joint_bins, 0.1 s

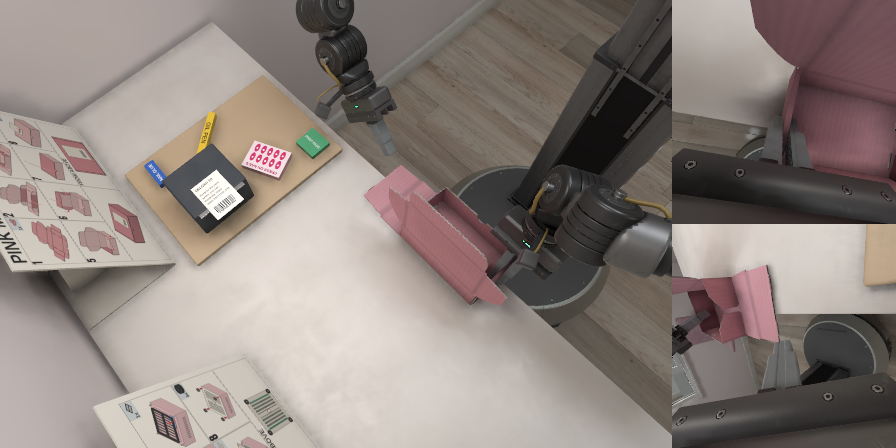R joints 15 52 -53 90 -42 8 96, 359 -255 27, 9 72 -69, 8 -70 -71, 0. L joints 35 17 -80 98 -60 -75 139, 403 66 36, 43 -1 -90, -2 -100 1, 6. Torso joints 930. Base. Camera 742 107 864, -22 -34 -91, -74 67 -7

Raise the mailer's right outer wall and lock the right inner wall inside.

128 123 126 121 129 128 124 0 128 128 128 128 128 128 128 0 128 128 128 128
